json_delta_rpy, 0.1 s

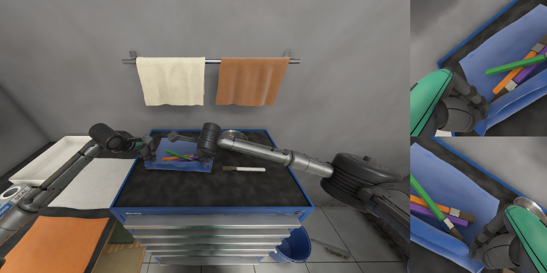R 484 13 164, -1 9 -100, 100 -8 -2, 0, tips 14 39 125, 19 50 125, 4 50 125, -12 47 122, -28 49 110. L 490 221 163, -1 -9 -100, -100 10 0, 0, tips 16 -45 124, 24 -50 125, 4 -52 125, -12 -46 122, -27 -49 109. Base. Head 0 36. Camera 101 0 579, 79 0 -61, 0 -100 0

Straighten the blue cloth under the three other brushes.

{"right": {"position": {"x": -4.2, "y": 0.5, "z": -0.3}, "rotation": {"roll": 0.0, "pitch": -0.3, "yaw": 0.0}}, "left": {"position": {"x": -3.1, "y": 0.0, "z": -1.1}, "grip": 0.01}}
